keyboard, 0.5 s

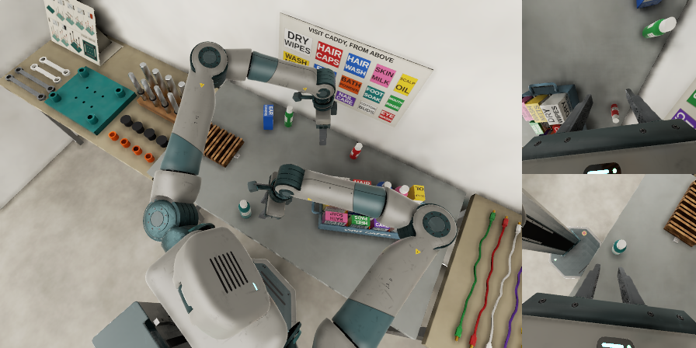R -18 911 305, -28 96 3, 14 1 99, 42. L 208 911 607, 16 99 -1, 9 0 100, 80. Base. Camera 1890, -3 90 43, 100 3 0

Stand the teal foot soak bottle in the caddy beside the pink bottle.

R> a55 f13 w29 j2 L> a90 f12 w74 q1 j4
